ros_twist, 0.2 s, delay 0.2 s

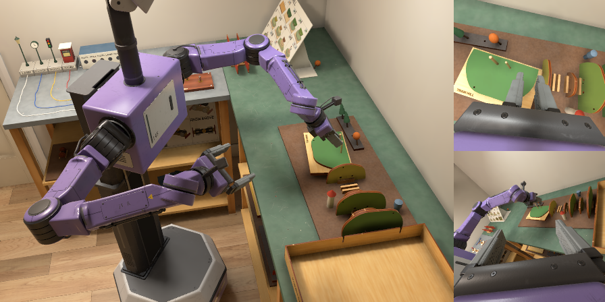R 480 -214 1224, 32 90 -30, 81 -42 -40, 94. L 668 212 1008, 51 30 -81, 51 -86 0, 24. Base. Camera 833 -1013 2053, -32 67 -67, 92 38 -6

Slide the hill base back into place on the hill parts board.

right_twist: {linear: {x: 0.001, y: 0.002, z: 0.001}, angular: {x: 0.00, y: 0.00, z: 0.00}}
right_gripper: {position: 0.094}
left_twist: {linear: {x: 0.000, y: 0.000, z: 0.000}, angular: {x: 0.00, y: 0.00, z: 0.00}}
left_gripper: {position: 0.024}
cmd_vel: {linear: {x: 0.000, y: 0.000}, angular: {z: 0.00}}
